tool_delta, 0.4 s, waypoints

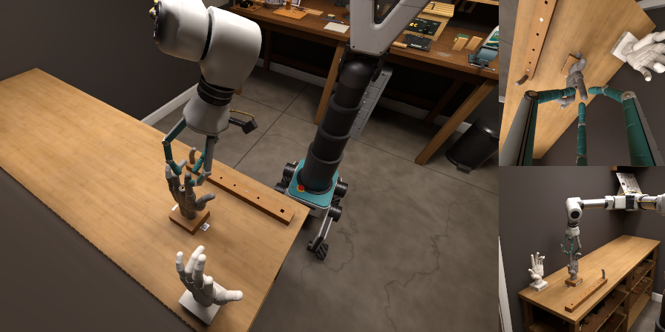R -123 417 329, -34 93 -10, -49 -27 -83, 31, tips 0 -22 200, 19 11 200, -18 11 199. Base. Camera 653, 3 76 65, 100 -3 0

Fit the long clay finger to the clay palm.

R477457483500487535499t500500500i500500500m500500500 B500500500
